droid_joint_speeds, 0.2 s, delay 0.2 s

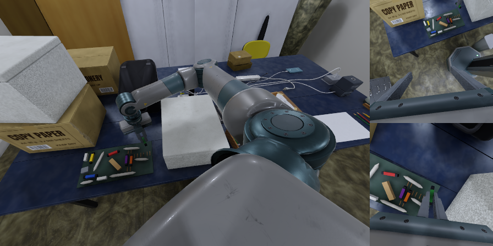R joints 71 38 -90 113 -109 85 -88, 526 -161 833, 1 0 -100, -27 -96 0, 11. L joints 111 95 -86 136 108 -90 -1, 373 415 1113, 21 -22 -95, -71 -70 0, 128. Torso joints 731. Base. Head -45 52. Camera 108 -52 1450, 44 -44 -79, -70 -71 0

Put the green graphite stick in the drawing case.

[0.37, 0.32, 0.25, 0.30, 0.51, 0.30, 0.04, 0.93, 0.00, 0.00, 0.00, 0.00, 0.00, 0.00, 0.00, 0.00, -0.001, 0.000, 0.000, 0.00, 0.00, 0.00]
